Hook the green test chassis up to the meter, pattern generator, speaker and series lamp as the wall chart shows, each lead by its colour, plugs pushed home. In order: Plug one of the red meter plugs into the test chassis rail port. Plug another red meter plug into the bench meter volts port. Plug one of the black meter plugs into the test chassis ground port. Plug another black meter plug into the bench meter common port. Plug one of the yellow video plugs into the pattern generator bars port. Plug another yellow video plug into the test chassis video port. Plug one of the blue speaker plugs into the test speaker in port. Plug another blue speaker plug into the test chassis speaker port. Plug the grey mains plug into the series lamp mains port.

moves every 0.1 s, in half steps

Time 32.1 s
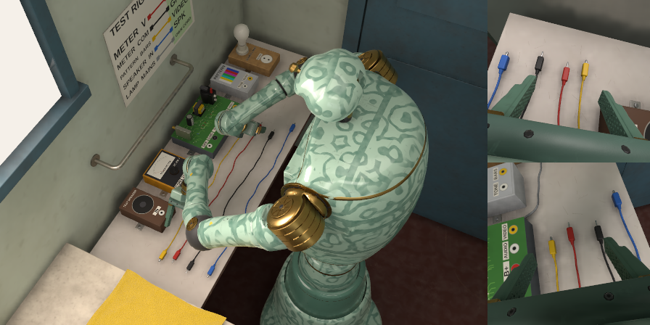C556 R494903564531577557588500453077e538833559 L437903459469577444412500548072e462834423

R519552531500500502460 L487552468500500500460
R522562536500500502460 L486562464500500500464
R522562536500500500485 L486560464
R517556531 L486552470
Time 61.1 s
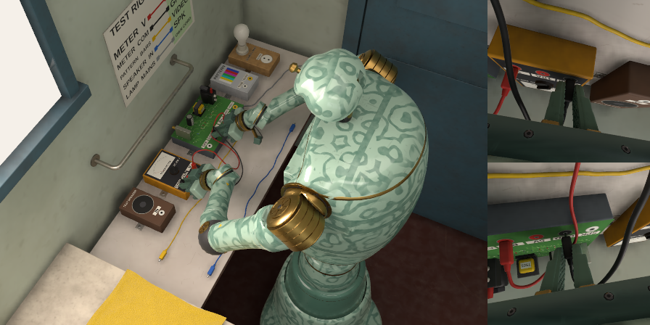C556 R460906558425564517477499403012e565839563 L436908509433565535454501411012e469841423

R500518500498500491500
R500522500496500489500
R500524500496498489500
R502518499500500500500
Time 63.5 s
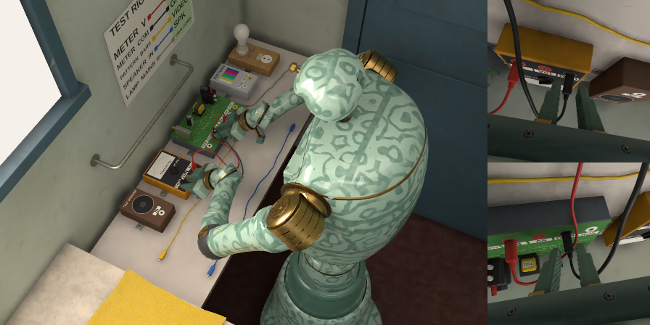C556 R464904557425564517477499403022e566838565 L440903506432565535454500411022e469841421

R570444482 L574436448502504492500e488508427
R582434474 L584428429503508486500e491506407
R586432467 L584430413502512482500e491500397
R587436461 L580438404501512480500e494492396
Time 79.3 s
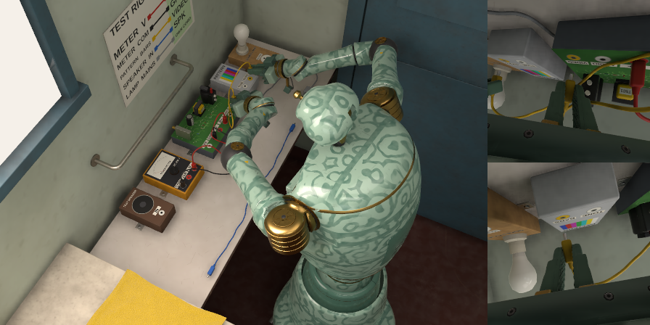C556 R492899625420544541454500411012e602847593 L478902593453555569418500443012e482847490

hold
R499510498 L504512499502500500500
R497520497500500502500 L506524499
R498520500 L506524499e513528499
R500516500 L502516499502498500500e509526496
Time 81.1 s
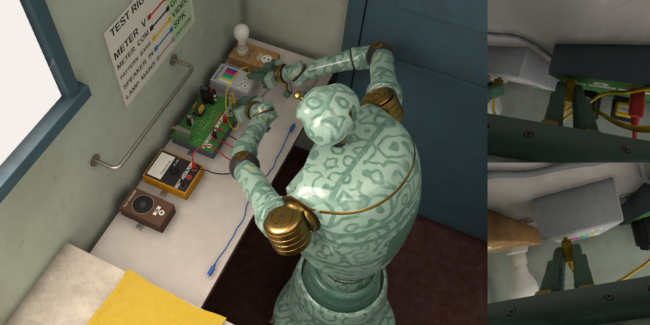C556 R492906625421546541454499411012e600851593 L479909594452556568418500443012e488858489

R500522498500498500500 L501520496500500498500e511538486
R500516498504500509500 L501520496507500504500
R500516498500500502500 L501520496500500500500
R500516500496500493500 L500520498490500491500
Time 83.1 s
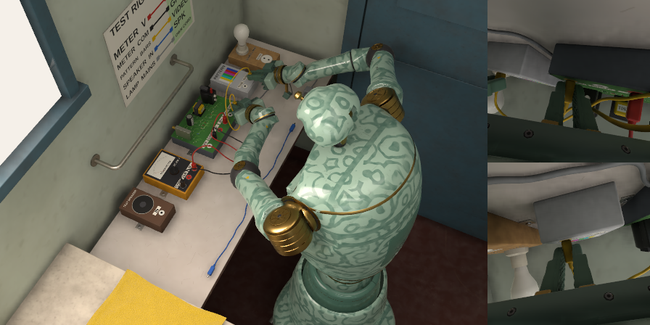C556 R492906625420544541454499411012e600852592 L479909593451550572418502443012e488864486

hold
L501510496497500497500
L501498496500500500500
L501496496
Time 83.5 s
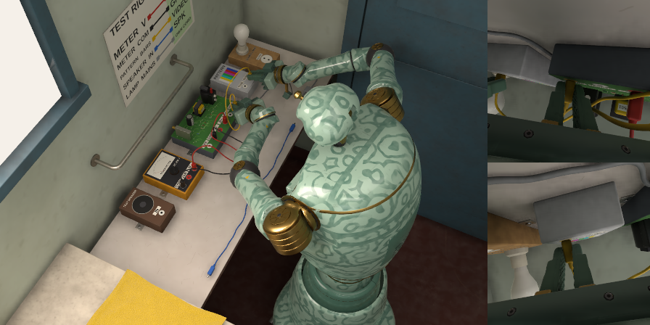C556 R492906625420544541454499411012e600852592 L479909593451549572418501443012e487864486

hold
hold
L501496496500498500510
L501496496500498500506
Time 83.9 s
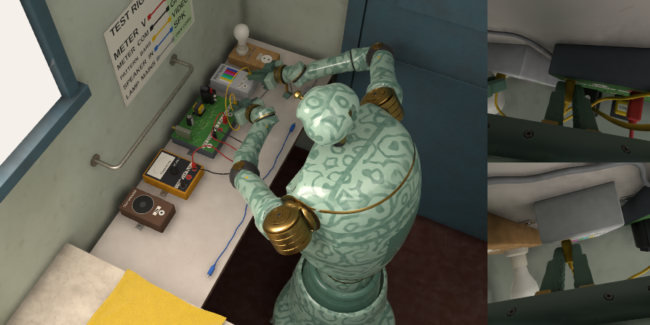C556 R492906625420544540454499411012e600852592 L479909593451550572418502443012e487864486

hold
hold
L500500502
L500492502
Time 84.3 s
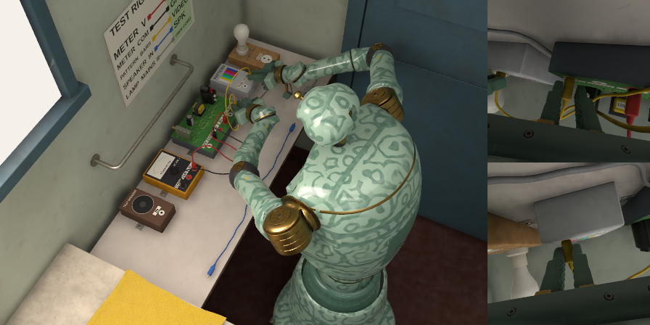C556 R492906625420544541454499411012e600852592 L479908593451550572418502442018e487864485

L500490500
hold
L500500502
hold
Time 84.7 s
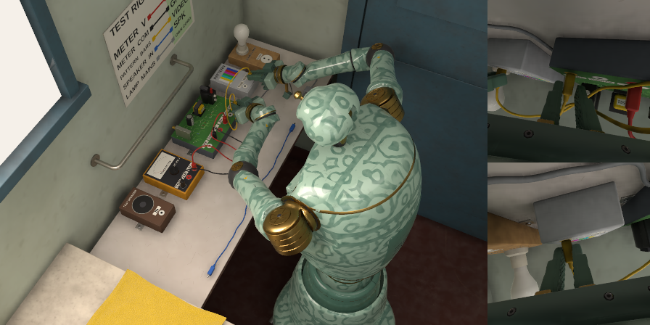C556 R492906625420544541454499411012e600852592 L479907593451550571418502442018e486864485

hold
hold
hold
L500502502
L499502504
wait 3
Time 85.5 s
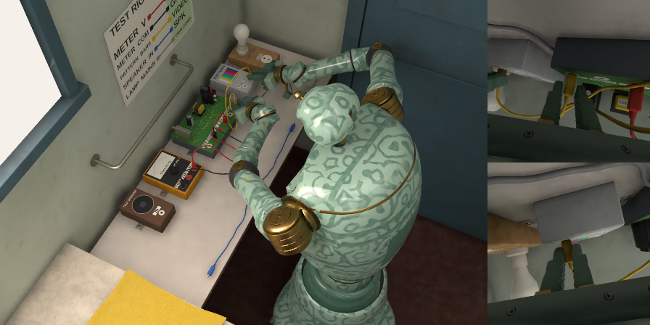C556 R492906625420544541454499411012e600852592 L479907593451549572418502442018e487864486

L500502500500500500482
hold
hold
hold
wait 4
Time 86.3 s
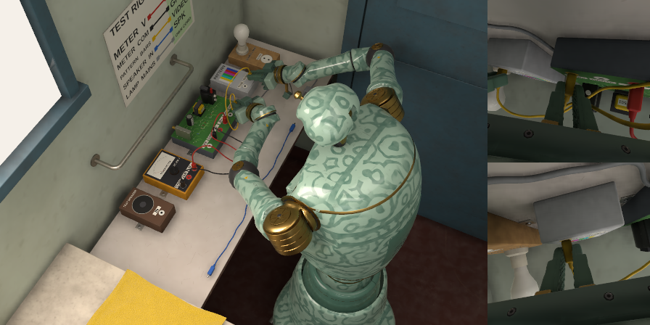C556 R492906625420544541454499411012e600852592 L479907593451549572418502443012e487864486

L498514501489500495500
L499526504479500491500
L500528502488500497500
L500528500501500504500
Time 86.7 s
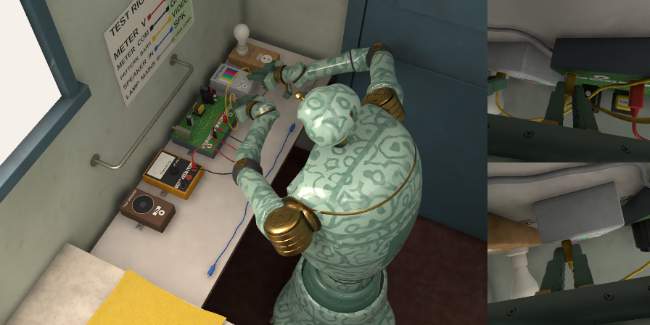C556 R492906625420544541454499411012e600852592 L479907593450553569418498442012e489862487

L498528500507502504500
L498528500509502498500
L498528501503502486500
L497528503494500480500
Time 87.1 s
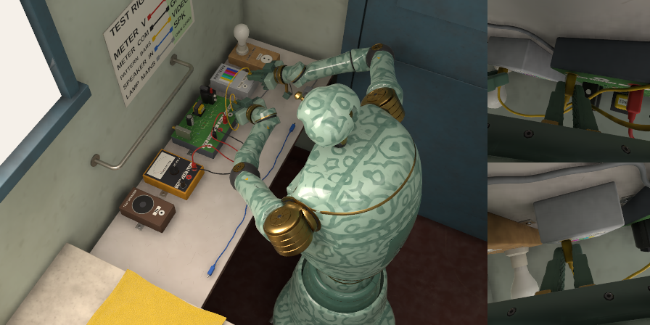C556 R492906625420544541454499411012e600852592 L479907593451547573418503443012e487865485

L497528503489500487500
L499528504488500497500e508490508
Le509494506
hold
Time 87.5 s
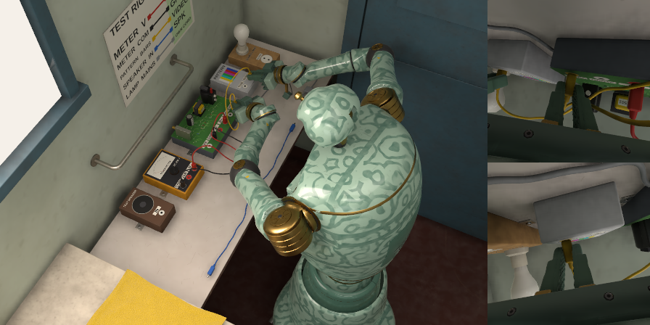C556 R492906625420544541454499411012e600852592 L479907593451550571418501443012e487863486

hold
R500508498498498500500 L500514502499500498500
R500500498500498502500 L500504500500500498500
R500496498 L500500500500500498500
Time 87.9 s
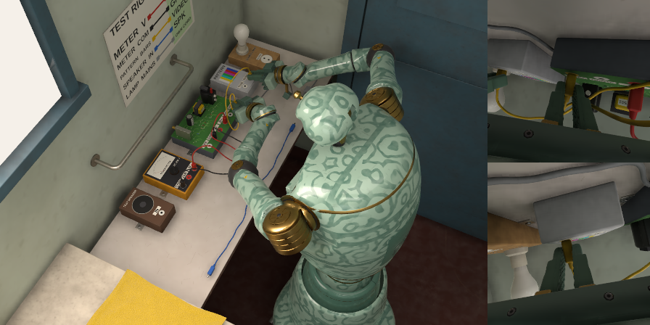C556 R492906625420543541455499411012e601853592 L479907593451550571418501442012e487864486

R500496500500500500500e497490503
L500498500
hold
hold
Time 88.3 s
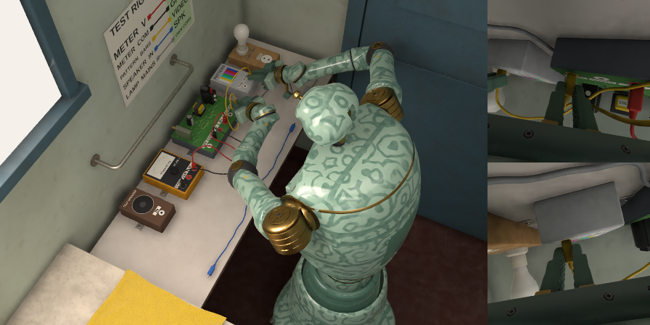C556 R492906625420544540455499411012e601851592 L479907593451550571418501442012e486864486

R500496498502500500510 L500498500502502500510
hold
R502500499
hold
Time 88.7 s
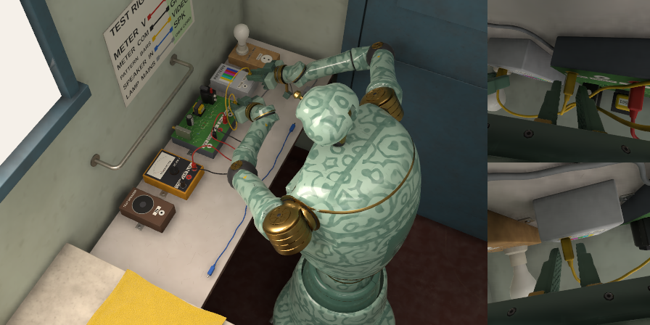C556 R492906625420543541455500411022e601851592 L479907593451550572418502443022e486863486

R505498497 L506496493
R510494494 L515488481
R519490488 L526474459494500507500
R529484482 L536460433483504519500e465510473
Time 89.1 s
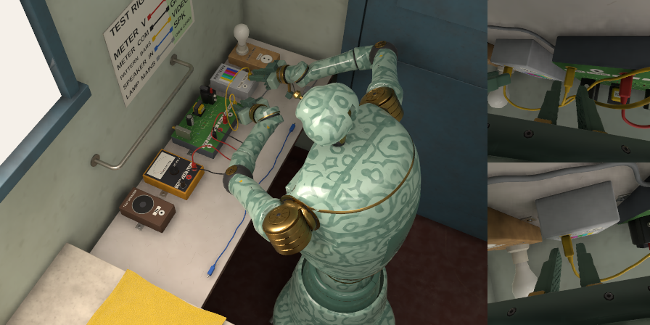C556 R495904624420543541455499411022e603850592 L483903587450550571417497444022e483865483

R540480481503500497500 L534460416470510532500e463508473
R546476478511500490500 L516472405457514543500e469506476
R547478476519502482500 L500486403445516551500e473506477
R541480475526502475500 L491490407441518552500e477502482
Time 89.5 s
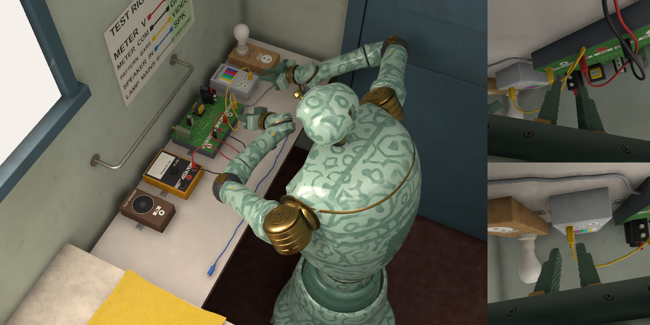C556 R504899619424547546454512412022e611844591 L486897567441554560420454462022e475867477

R535486471530500470500 L488494413435520548500e481504483
R530488470529500466500 L487498417432522544500e487506485
R524490469529500464500 L486500421431522541500e491508486
R520492468528500461500 L485500423430524537500e495512485
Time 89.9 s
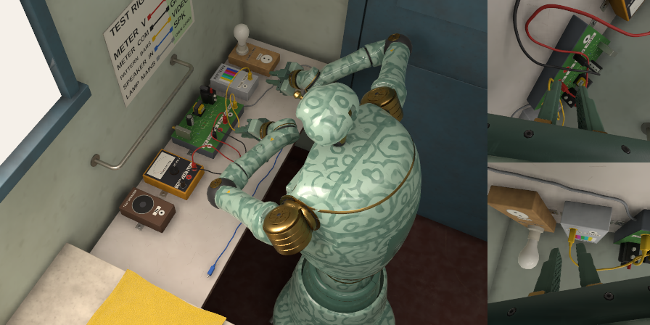C556 R511897612436553556462542418022e613842592 L483897549432558544437422505022e471868473

R515494471523500464500 L487500433435522530500e499518485
R510496476515498471500 L490500448448518521500e503520488
R508498481512498476500 L493500459457514517500e509524488
R508498483511498478500 L496500464460514513500e491486504
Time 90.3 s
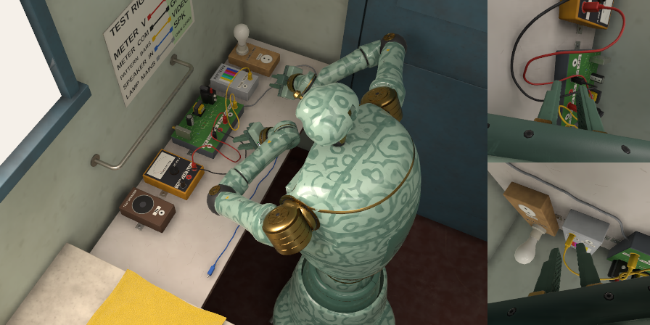C556 R513896608446558561472557422022e609842593 L481896539428561533451422539022e471871470

R507496477512498474500 L496500456450520513500e457408527
R510496474514496466504 L489500444437526514504e448360539
R511496470514494460500 L483500432427528514500e462362532
R512496468512494458500 L486500429424528509500e478384522
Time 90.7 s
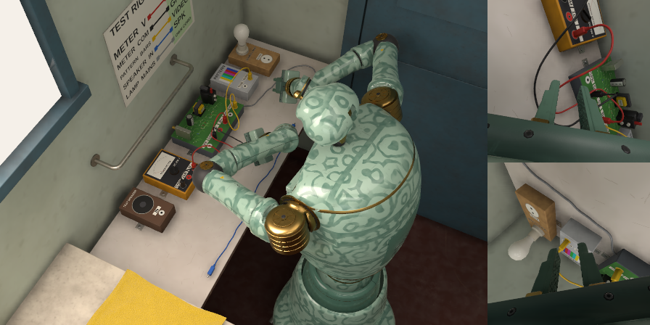C556 R515895602460564566493569428026e603843594 L479897526426565517472448581026e462849475

R510498467510494459500 L488500429425530503500e487404513
R510498467508492459500 L487500431426532499500e490418506
R510498467506492458500 L487502431427534495500e494432501
R510496467503492460500 L489500434428534491500e486452489
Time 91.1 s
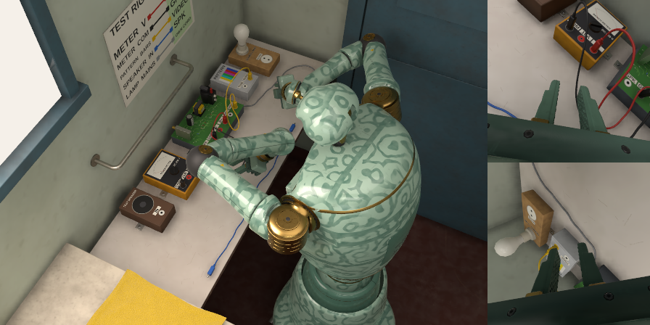C556 R518895595476570567519571433026e593844595 L476897512428569499496497600026e459831477

R510498467501490461500 L489500434431536486500e482470481
R508498467499488461500 L489502434432538482500e474488471
R508498465495488462500 L489504432435538479500e473498467
R508498465494488464500 L491502432438540477500e471498465
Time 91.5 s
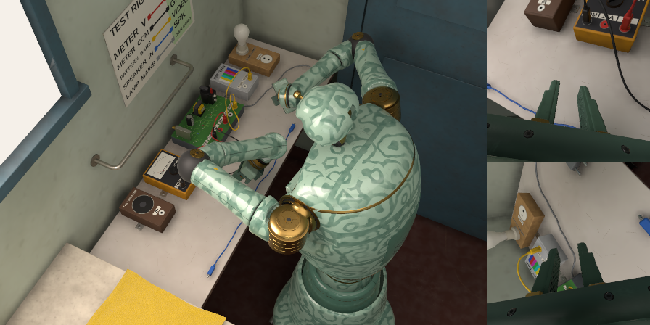C556 R519894588491576564544561434026e583842595 L474898497435574483527543586026e454828471

R508498465492488465500 L491502434440542474500e470504460
R508500465492486465500 L489504434443542470500e469504456
R509502463489486467500 L489506432446542469500e467508449
R507502461487486468500 L489504432450542468500e470508446
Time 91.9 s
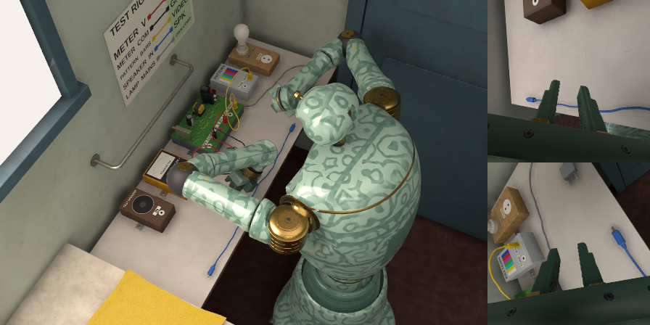C556 R521894580504581559564543437026e574839595 L471899483445578471561562549026e447829461

R507502461486484472500 L490506430453544464500e468514435
R507504461484484474500 L490508428456546461500e467514429
R508508459484484474500 L489510425458546459500e469520421
R508510457483482475500 L487510423463546458500e475520414
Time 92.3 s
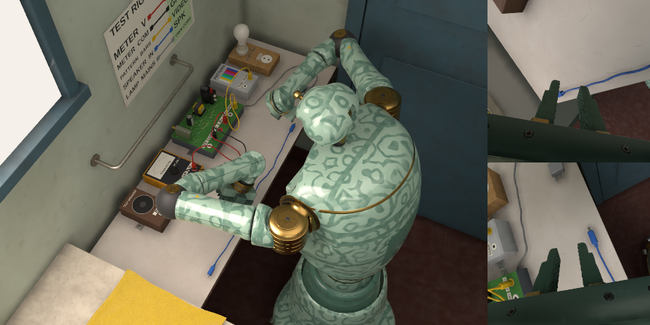C556 R523896573512585551577524441026e567837594 L469900470456581463585551511026e441832446

R506516456482482479500 L488514421467548457500e479524405
R508524459482482481500 L489518417469548458500e486536392
R506532466483484484500 L487530417473546459500e496540388
R504536474487486487500 L484542418478544462500e507542384
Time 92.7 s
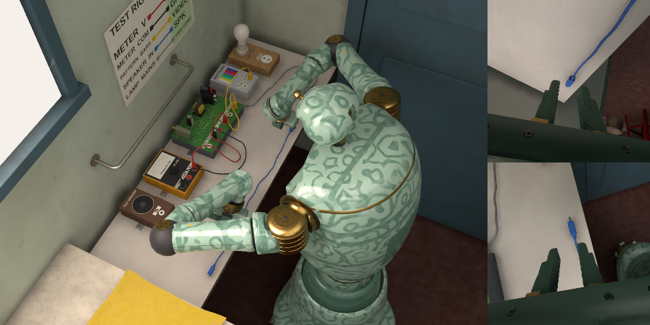C556 R524901564519589541587504451026e564841592 L466906450469585457593516466026e438839423

R504534484490490491500 L488544440484532472500e511542410
R501522494 L495536468492518484500
R500512500 L498522489496508493500
L500508498
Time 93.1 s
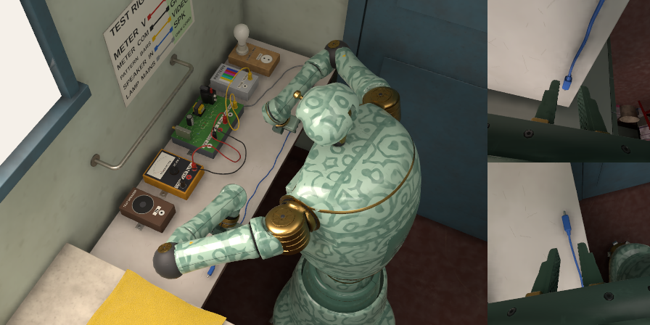C556 R524906562521590539589500454026e564846591 L465913444474586455589503454026e440846410

R500500498
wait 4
L500498500
hold
hold
